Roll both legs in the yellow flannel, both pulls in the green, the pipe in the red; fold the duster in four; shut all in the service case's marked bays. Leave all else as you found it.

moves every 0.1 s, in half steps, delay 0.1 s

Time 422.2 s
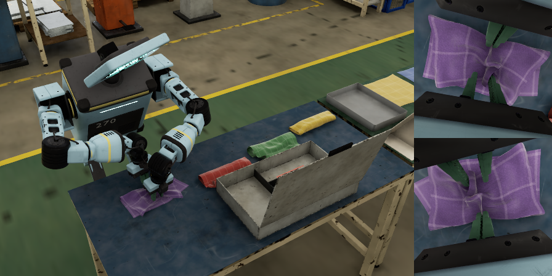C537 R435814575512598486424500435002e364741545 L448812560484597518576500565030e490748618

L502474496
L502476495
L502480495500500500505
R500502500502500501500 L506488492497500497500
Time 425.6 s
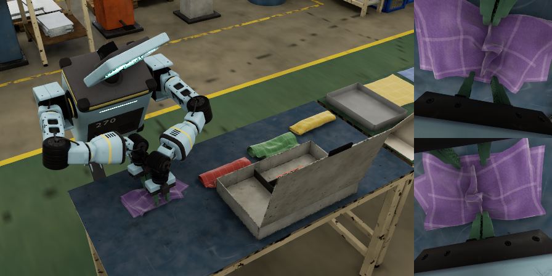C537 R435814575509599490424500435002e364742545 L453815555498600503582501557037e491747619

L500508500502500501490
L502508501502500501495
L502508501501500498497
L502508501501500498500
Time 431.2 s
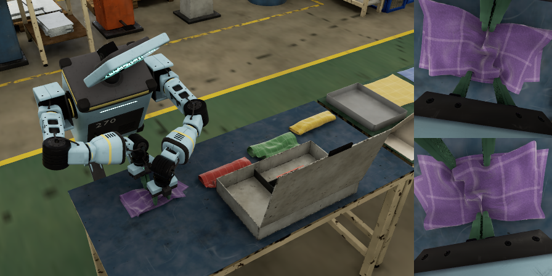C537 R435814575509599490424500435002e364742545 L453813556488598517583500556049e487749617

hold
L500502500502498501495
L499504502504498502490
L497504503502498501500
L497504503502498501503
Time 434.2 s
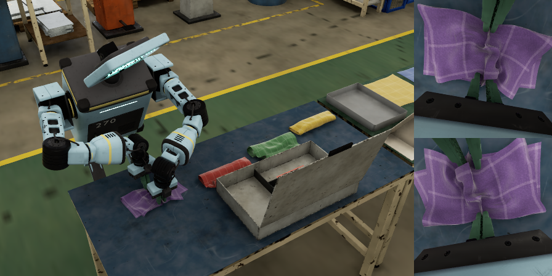C537 R435815575509599490424500435002e364742545 L453815556487597518582501558015e487749617

L502508501501500498496
hold
hold
hold
L502506501502500501497
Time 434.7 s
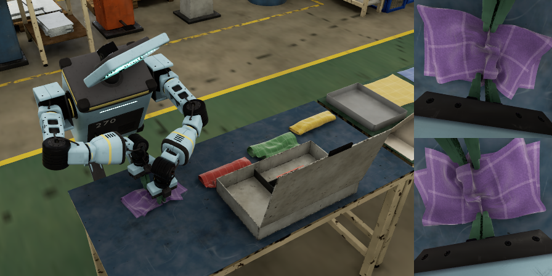C537 R435815575509599490424500435002e364742545 L453815556487598518582500558011e487749617

hold
L500508500500500500503
hold
L499508502500500500497
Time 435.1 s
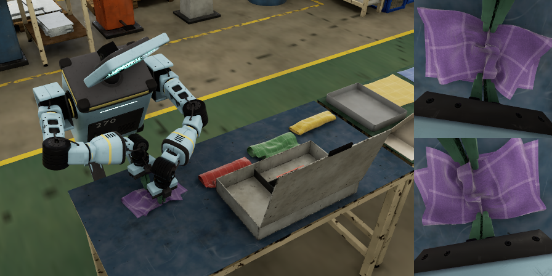C537 R435815575509599490424500435002e364742545 L453815556487597518582500558008e487749617

hold
hold
L500506500500500500504
L500508500500500500495
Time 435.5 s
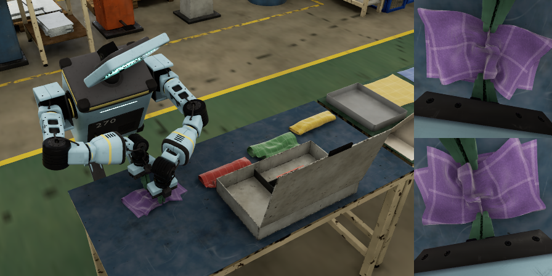C537 R435815575509599490424500435002e364742545 L453815556487597518581500558004e487749617

hold
hold
hold
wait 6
R500496500 L502502501
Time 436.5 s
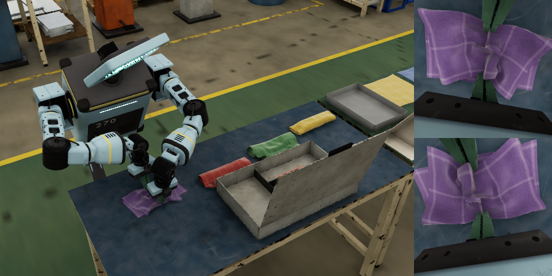C537 R435815575509599490424500435002e364742545 L453815556487597518581500558003e487749617

R502492501 L502498501499498497500
R502488501503500503500 L501488498495496496500
R502484501 L502480496493496495500
R502482501504500502500 L503476497493496495500
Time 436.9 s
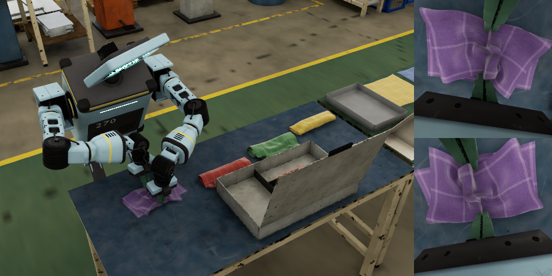C537 R435812575508599491424500435002e364741545 L453813556488598516580500560003e488749617

R502482501503500503500 L503478499495494496500
R502486501503500503500 L501482498495496498500
R502490501 L501486498496498498500
hold
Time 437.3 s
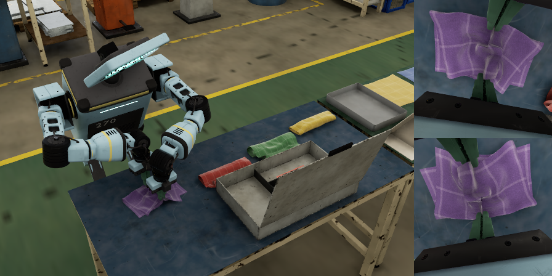C537 R436809575506600493424500435002e365740545 L453809556491599511579500562003e489745618

hold
hold
R500496500 L501496498
R499490502 L501490498
R499482502e497482501 L501482498498498499500
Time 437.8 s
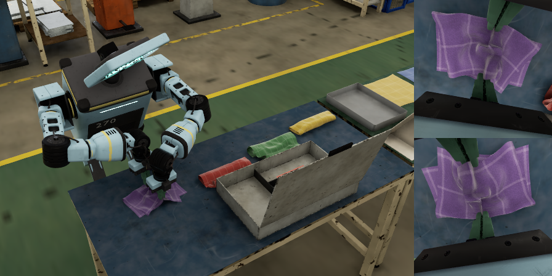C537 R436808575506600493424500435002e365739545 L453808555491599511578500562003e490745618

R499476502 L500476500
R499468502 L501468498499498497500
R499464502 L502466496499498497500
R497462501 L502462496496498498500e501476503
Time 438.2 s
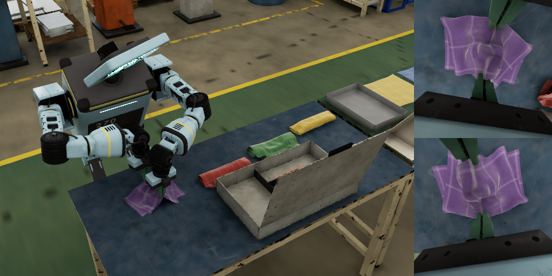C537 R436802576506600493424500435002e364735546 L453802555492599510578500563003e490741619

R498460504 L501460498496498498500e502472505
R499460502 L501462498e497474501
R499464502 L501466498499498497500
R497468501 L502468496
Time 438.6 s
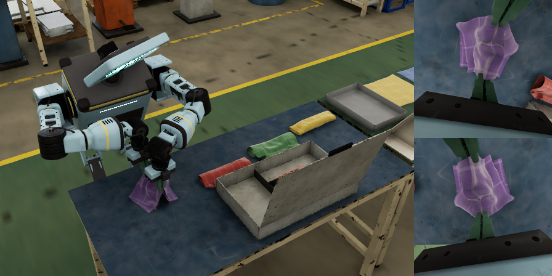C537 R435794576506600493424500435002e363731546 L454794555493599508577500564003e490736619

R499470502 L502470496498498499500
R499480502 L501480498498498499500
R499488502 L503488499
R499494502
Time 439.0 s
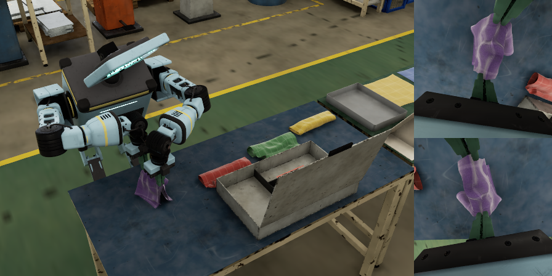C537 R435788576506600493424500435002e362728547 L454788554494600507576500565003e489733620

L501498498
hold
hold
hold
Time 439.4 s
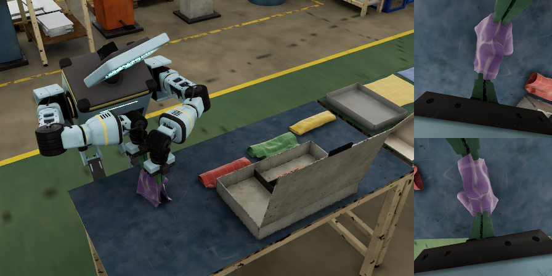C537 R435787576506600493424500435002e362728547 L454788554494600507576500565003e489733620

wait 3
R497494501502498501500 L502494501
R497486501502496501500 L504486502498496499500
R496476500500494500500 L503476503498492499500
R496470500500492500500e494480504 L505468504500490500500
R493466501500490500500 L504464506501490498500
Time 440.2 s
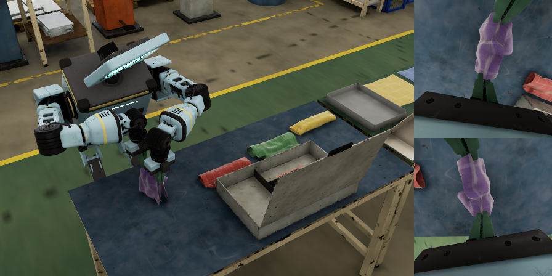C537 R434784576506600494426500432002e361726547 L454784555494600506574500568003e490731621

R493464501500488500500 L504464506501488498500
R491468500501486503500 L505468509500486500500
R492472499501484503500 L505474509498484499500
R491478500500484500500 L506480511498482499500e510478513
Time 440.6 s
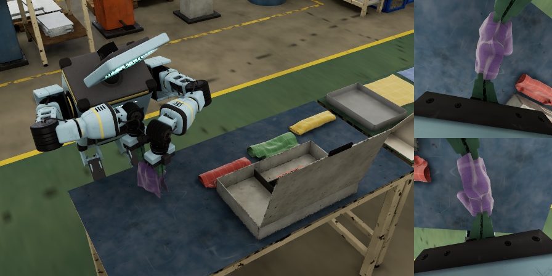C537 R433777576507600494432500426002e360723547 L455777556493600507568500573003e490728622

R491484500500482500500 L505484513500482500500
R489488500500480500500 L503486517500480500500
R490490498500478500500 L504488519501476498500
R487490499500474500500 L504490521500474500500
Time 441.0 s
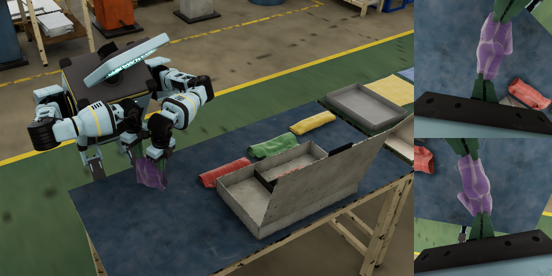C537 R431773576508600495443500418002e357722547 L455773559492600505557500582003e493724625

R487490499501472503500 L503490523500472500500
R487490499501472503500 L503490528500470500500
R487492499500472500500e487496499 L503492528498470499500
R487494499500470500500 L501494527498470499500
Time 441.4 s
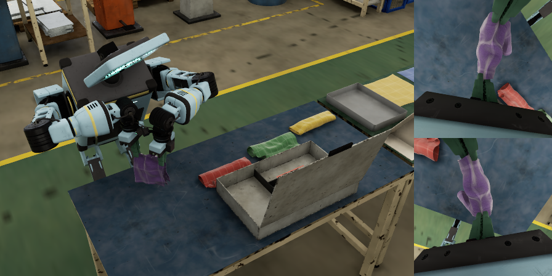C537 R428771576508600497463500407002e354723546 L456771565491600503537500593003e498722631

R489494500500470500500 L499494528501470498500
R489496500500472500500 L497496527503472499500e513484521
R491496500500474500500 L497498527500472500500
R493498501500472500500 L495498526500472500500
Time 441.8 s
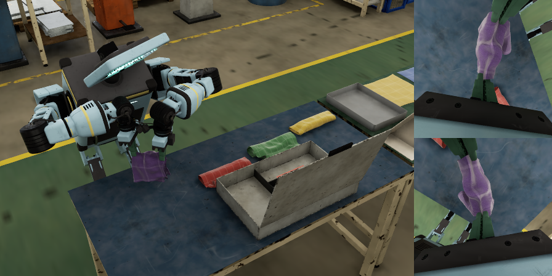C537 R426769576509600499485500401002e351724545 L455769571491600501516500599003e502719635

R493498501499472502500 L494500528500470500500
R491498500499472502500 L491500529500470500500
R493498501500470500500 L490498533500468500500
R493500501500468500500 L487498534500468500500e506482520
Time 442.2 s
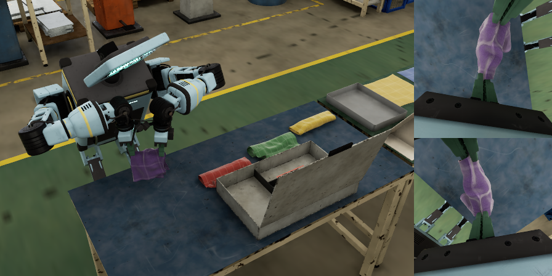C537 R425769576509600500506500400002e350726544 L454769577491600499494500600003e505717639

R493500501500468500500 L487500534501468498500e504480519
R493500501500468500500 L485500533500468500500e505484518
R495498502500470500500 L485498533500470500500e505484518
R495500502500472500500 L488500532502472501500e503486517
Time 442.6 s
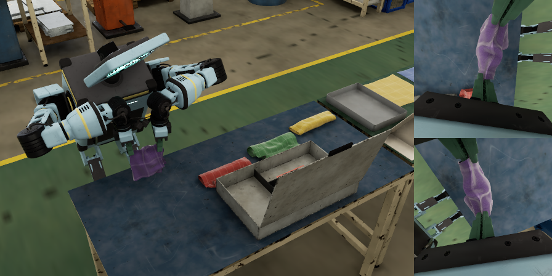C537 R423769576509600502528500404002e349727544 L451769584492600497472500596003e505714643

R495500502500474500500 L490500528500474500500
R496500500500478500500 L489500524500478500500
R496498500500482500500 L491498520500482500500
R497500501500488500500 L496500514500486500500
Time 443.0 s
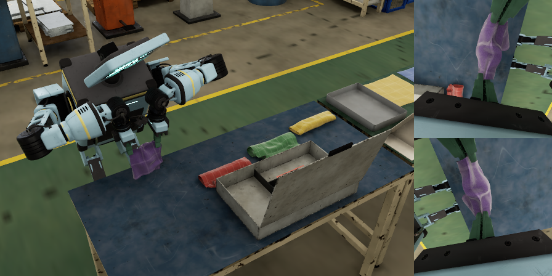C537 R422769577508600504547500412002e349729543 L448769590492600496453500588003e506710647

R498500499499492502500 L498500510500492500500
hold
hold
R498500499500500500500 L500500500
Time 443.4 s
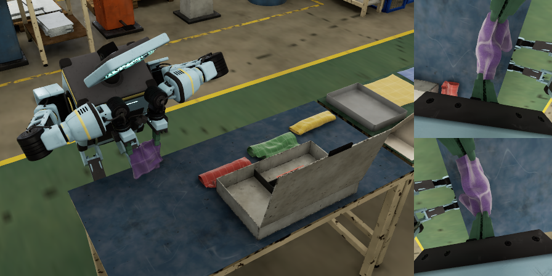C537 R422769577507600505552500415002e349730543 L447769592492600495448500586003e507710647

hold
hold
R500500500
hold
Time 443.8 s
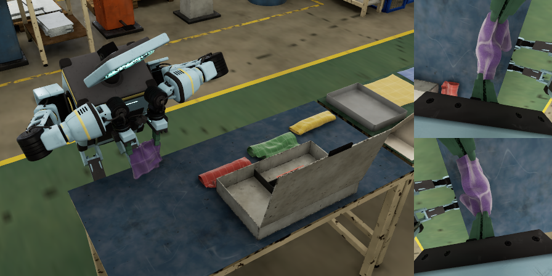C537 R422769577508600505552500415002e349730543 L447769592492600495448500586003e507710647

hold
hold
hold
hold
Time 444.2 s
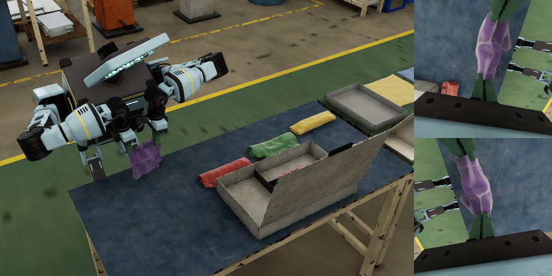C537 R422769577508600505552500414002e349730543 L447769592492600495449500586003e507710647

hold
hold
hold
hold
